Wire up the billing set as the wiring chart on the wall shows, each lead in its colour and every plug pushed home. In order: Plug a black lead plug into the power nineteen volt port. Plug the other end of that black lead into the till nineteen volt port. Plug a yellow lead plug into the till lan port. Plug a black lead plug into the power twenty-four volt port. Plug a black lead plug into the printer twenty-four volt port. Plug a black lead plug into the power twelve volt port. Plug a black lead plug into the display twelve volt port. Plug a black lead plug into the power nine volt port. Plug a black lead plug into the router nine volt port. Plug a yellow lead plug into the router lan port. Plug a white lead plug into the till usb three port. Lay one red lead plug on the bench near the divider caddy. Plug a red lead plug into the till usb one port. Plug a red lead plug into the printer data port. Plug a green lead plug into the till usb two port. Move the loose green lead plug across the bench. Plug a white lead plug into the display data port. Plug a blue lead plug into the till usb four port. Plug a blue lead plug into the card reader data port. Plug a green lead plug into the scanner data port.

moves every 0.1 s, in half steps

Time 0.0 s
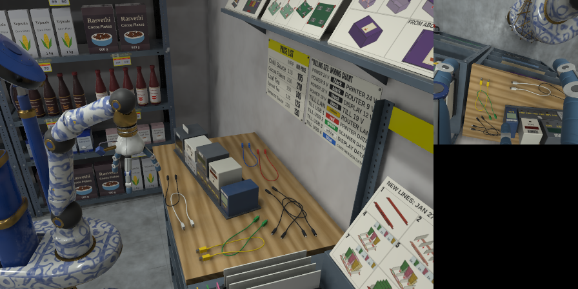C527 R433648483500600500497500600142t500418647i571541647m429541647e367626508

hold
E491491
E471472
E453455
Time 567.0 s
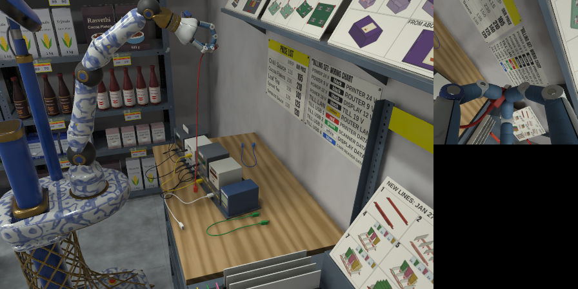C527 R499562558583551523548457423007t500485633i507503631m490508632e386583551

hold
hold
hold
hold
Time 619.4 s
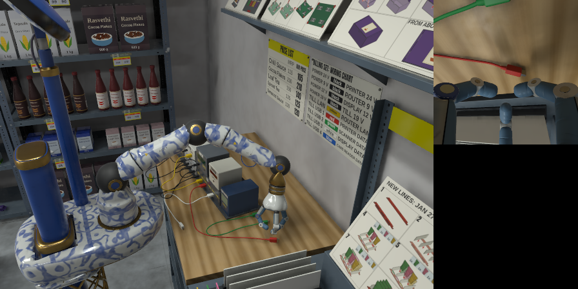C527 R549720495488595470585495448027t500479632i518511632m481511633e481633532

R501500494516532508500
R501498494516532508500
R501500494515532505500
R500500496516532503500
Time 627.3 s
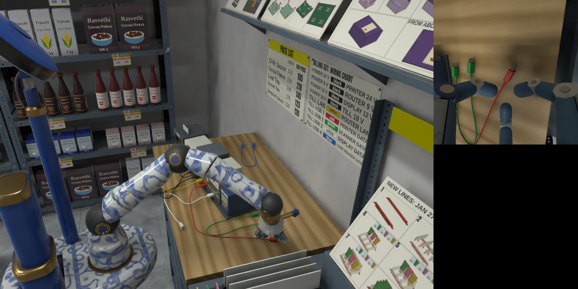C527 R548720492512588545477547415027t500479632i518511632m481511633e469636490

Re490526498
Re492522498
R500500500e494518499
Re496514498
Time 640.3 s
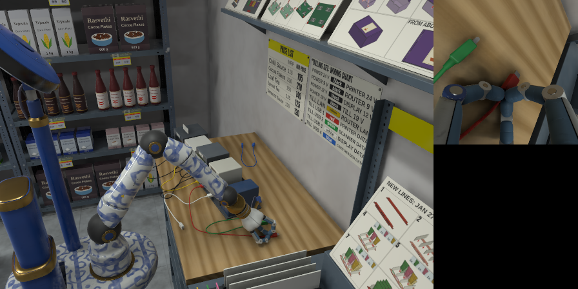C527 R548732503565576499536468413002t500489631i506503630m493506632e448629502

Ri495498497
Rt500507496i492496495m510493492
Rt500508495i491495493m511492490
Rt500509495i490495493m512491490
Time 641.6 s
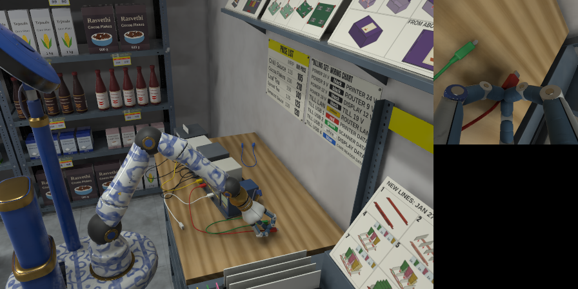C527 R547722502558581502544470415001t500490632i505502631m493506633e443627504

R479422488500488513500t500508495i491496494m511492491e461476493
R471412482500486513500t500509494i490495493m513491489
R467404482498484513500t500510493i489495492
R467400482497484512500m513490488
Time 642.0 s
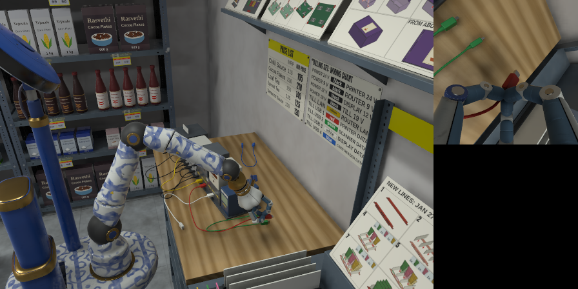C527 R540703499550586508555475421000t500490633i505502631m493506634e434621500

R468398485498482510500
R469396485498482508500
R469396485498484508500
R471396491499484506500
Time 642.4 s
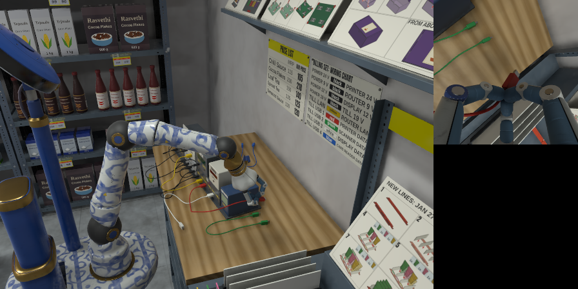C527 R533680496544589512566477429000t500490633i505502631m493506634e425616492

R473396492498484504500
R473396492498484504500
R474396494499484502500
R475394492499484502500
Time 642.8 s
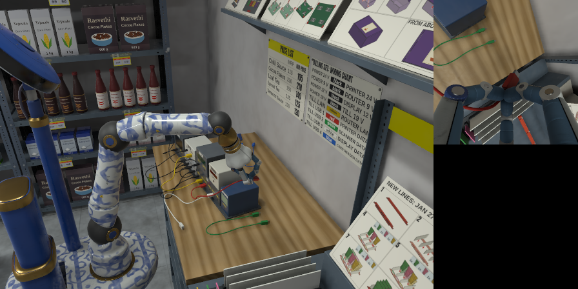C527 R527657494542589517574477437000t500490633i505502631m493506634e421614487

R475404492500486504500
R484440497
R496480500500496500500
R502498501500498500500t500509494i491496493m512491489
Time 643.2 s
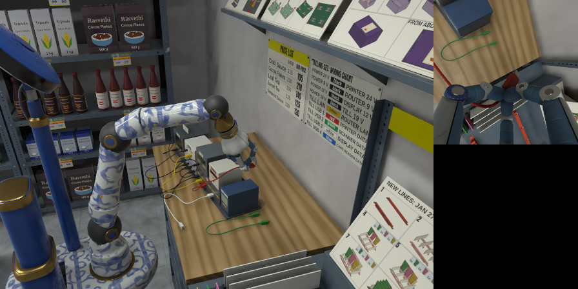C527 R525647494540590519578478442000t500490633i505502631m493506634e422614486

Rt500507496i493497495m510492492
hold
Rt500507495m510492491
hold
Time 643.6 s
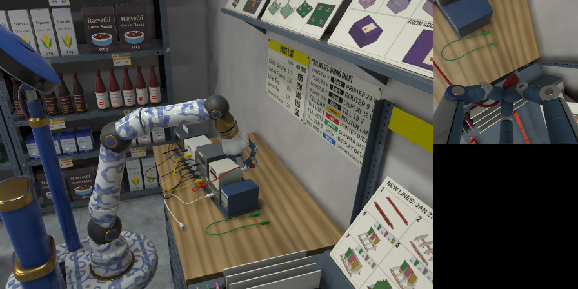C527 R525647494539590519578478442000t500490633i505502631m493506634e422614486

hold
B499501500
B497506500
B495512500
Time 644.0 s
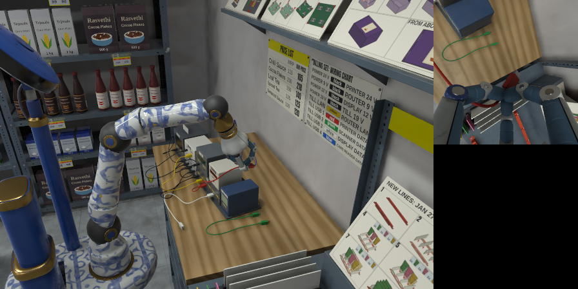C527 R523647495539590519578478442000t500490633i505502631m493506634e421614487

B492518500
B489524500
B486529500
B484533500
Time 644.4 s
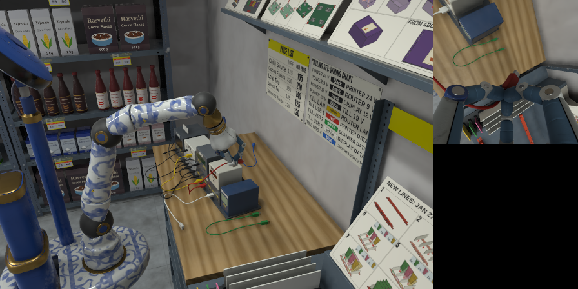C527 R515647502539590519578478442000t500490633i505502631m493506634e413614494

B483537500
B482540500
B481541501
B480542501
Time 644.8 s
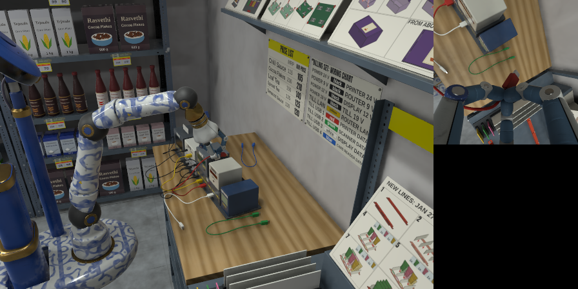C527 R499647516539590519578478442000t500490633i505502631m493506634e398614506

B480542500
B481540500
B482539500
B484535500
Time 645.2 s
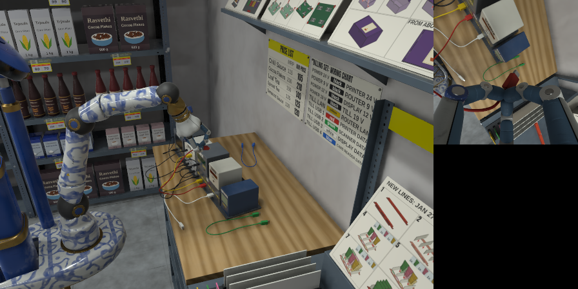C527 R484647528539590519578478442000t500490633i505502631m493506634e383614519

B486531500
B488527500
B490522500
B493516500
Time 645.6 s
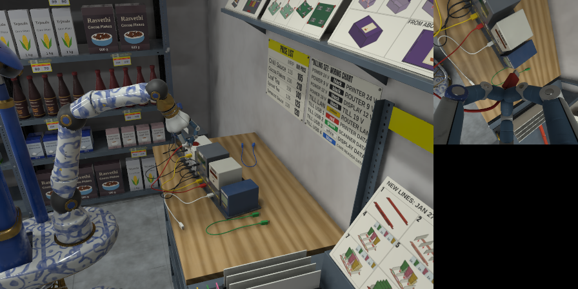C527 R475647536539590519578478442000t500490633i505502631m493506634e373614527

B495509500
hold
hold
hold
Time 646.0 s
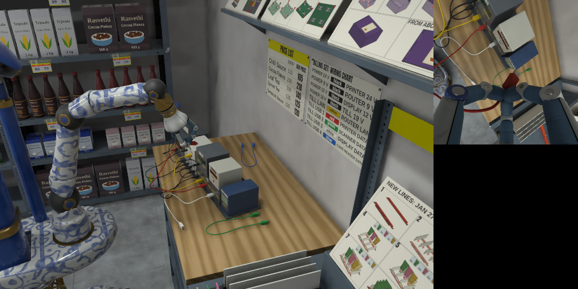C527 R474647537539590519578478442000t500490633i505502631m493506634e371614529

hold
hold
hold
hold
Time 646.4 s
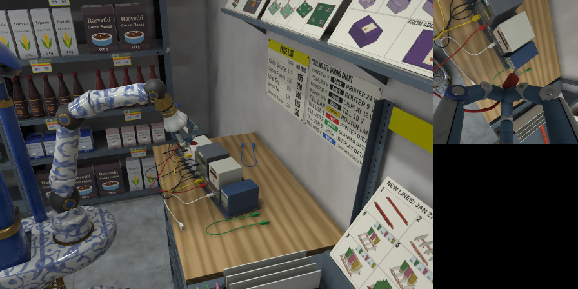C527 R473647537539590519578478442000t500490633i505502631m493506634e371614529

hold
R500504500
R500518500e500518500
R500534500e500536500
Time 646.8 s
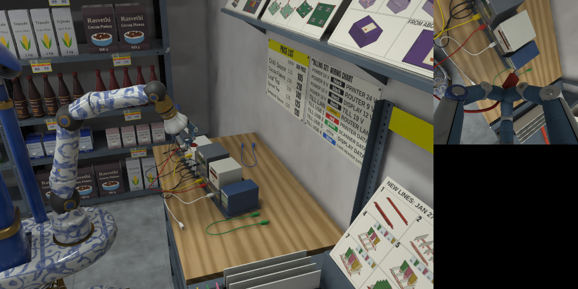C527 R473650537539590519578478442000t500490633i505502631m493506634e371616529

R500546500e498544499
R500550500e496540498
R500544500e498540499
R500538500e500540500
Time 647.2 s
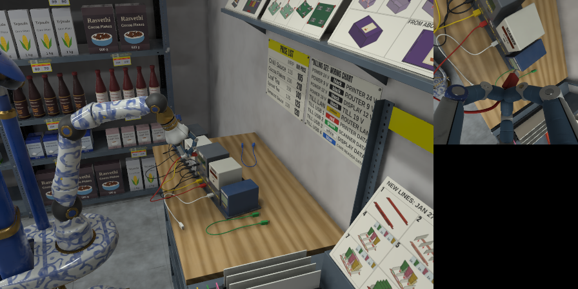C527 R473660537539590519578478442000t500490633i505502631m493506634e371625529

R500540500e500540500
R500534500e502540501
R500518500e505534503
hold
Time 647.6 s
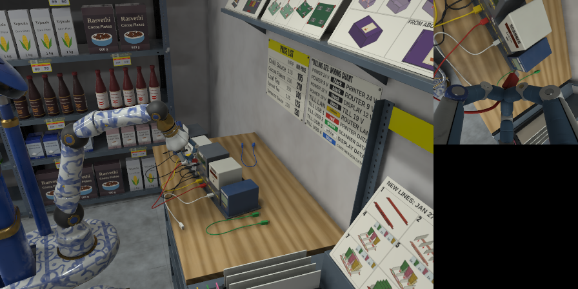C527 R474666537539590519578478442000t500490633i505502631m493506634e371633529

hold
hold
hold
hold
hold
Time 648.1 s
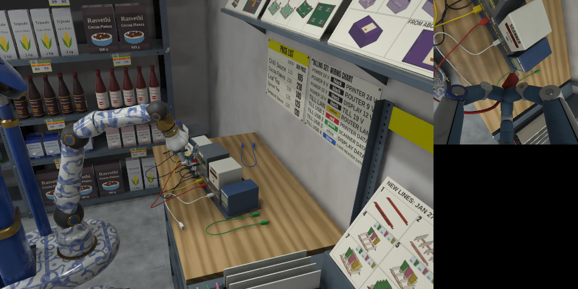C527 R474666537539590519578478442000t500490633i505502631m493506634e371634529

R486470529
R471438560501500498500
R465428572t500508495i492496494m511492491
R466430570501500498500t500509494i491496493m512491489
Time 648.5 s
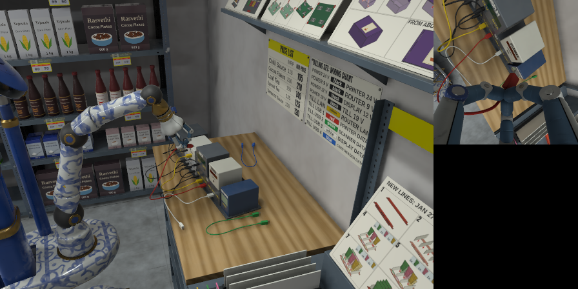C527 R468653549540589519578477442000t500490633i505502631m493506634e370633530

R466434575502500496500t500510493i489495492m513490488
R465438578i489495491m514490487
R462450584503500499500
R460466587504500497500
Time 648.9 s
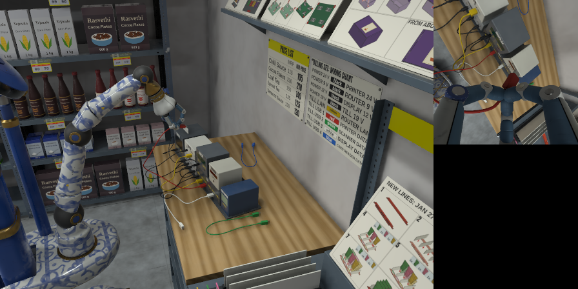C527 R460641567543588520577476441000t500490633i505502631m493506634e371634535

R458484593
R457500595502500496500t500509494i491496493m512491489
R459512596503500495500t500507495i492497494m510492491
R455516594504500495500
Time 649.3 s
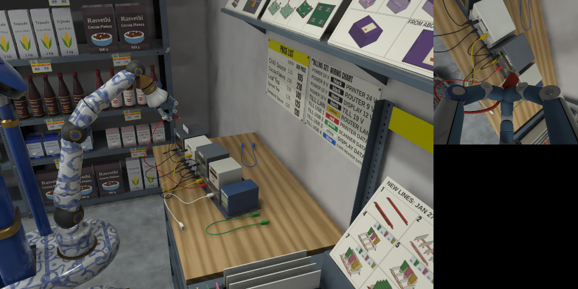C527 R451641588546586521576474440000t500490633i505502631m493506634e367634539

R458526593504498495500
R459534591503498495500
R460542587505500494500t500508495i492496494m511492491
R463552582505500494500t500507495m510492491
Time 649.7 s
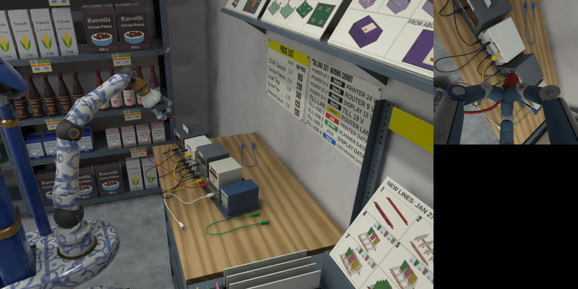C527 R442650609549584524575473440000t500490633i505502631m493506634e361634541

R466562577503500493500t500508494i491496493m512491490
R467568573503500493500t500509493i490495492m513491488
R468570571506500492500t500510493i489495491m514490487e478500509
R469572569506500492500
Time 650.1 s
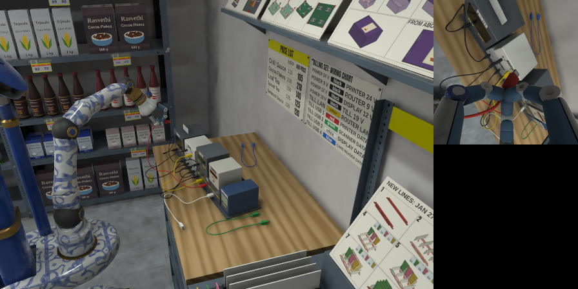C527 R435663623554580525573470439000t500490633i505502631m493506634e357634542

R470576568503500493500
R476580564503500493500
R480584561503498493500
R484588557503498493500
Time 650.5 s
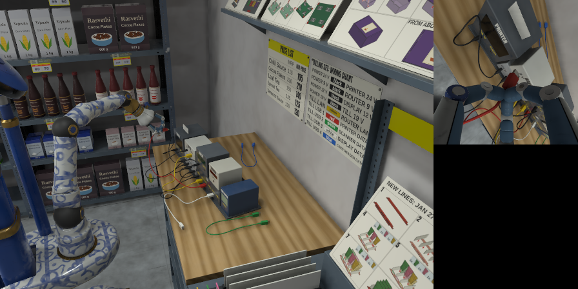C527 R429683639559576528572467439000t500491633i505502631m493506634e354636549

R491586547505500494500
R494580539504500495500
R497562530502500496500
R499546521502500496500
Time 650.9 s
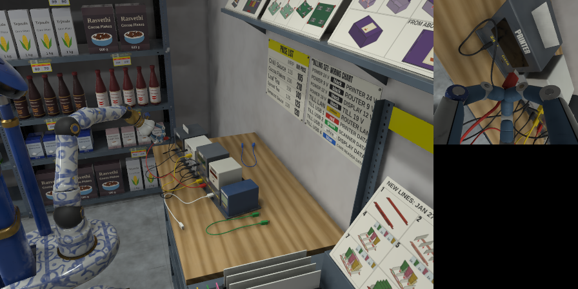C527 R428698648561573529570466438000t500491633i505502631m493506634e352639558

R499526511t500509494i490495493m512491489
Rt500507495i492496494m510492491
hold
hold
R519524511502512492500
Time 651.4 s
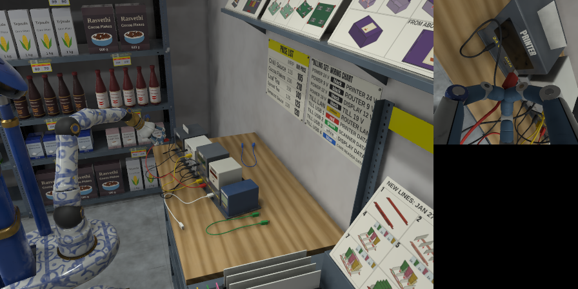C527 R428700648562573529570466438000t500491633i505502631m493506634e351640559

R536550522501526483500
R536566526500528482500t500508495m511491491
R531570519499522484500t500509494i490496492m512491489
R519570511501514489500t500510493i489495491m513490488
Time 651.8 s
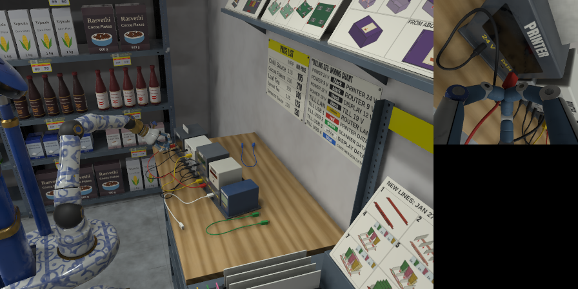C527 R435714653574565517554459426000t500491633i505502631m493506634e347651575

R506564505m514490487
R500552500501500498500t500509494i490495493m512491489
R501538498t500507495i492496494m510492491
R501520498
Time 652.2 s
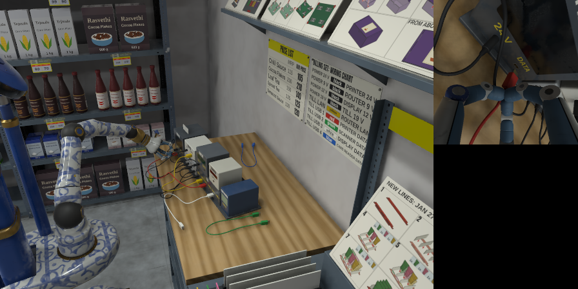C527 R436725653575564516551458425000t500491633i505502632m493506634e345657581

hold
hold
hold
R505502503501500498500
R512502503504502497500t500507496i493497495m509492492
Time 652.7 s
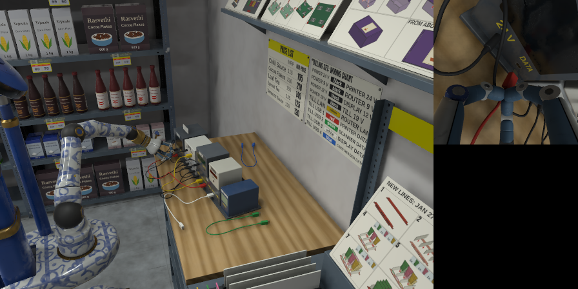C527 R437726653576563516551458425000t500491633i506502632m493506634e345657581

R513502504504502497500t500506496
R509502504i494497496m509493493
R505500503
Rm508493493
